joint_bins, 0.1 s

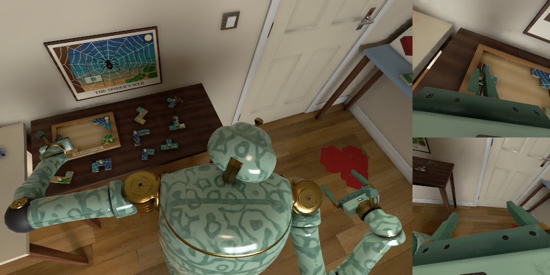R joints -49 6 104 140 -77 90 -95, 180 -445 250, 89 17 -43, 36 -85 40, 110. L joints 98 107 -116 98 29 -21 -100, 420 689 51, 70 38 -60, 48 -88 0, 11. Torso joints 234. Base. Camera -129 121 1035, 51 -9 -85, -1 -100 9

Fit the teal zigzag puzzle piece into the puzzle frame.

128 128 128 128 128 128 128 255 130 128 125 127 125 128 130 0 128 128 128 128
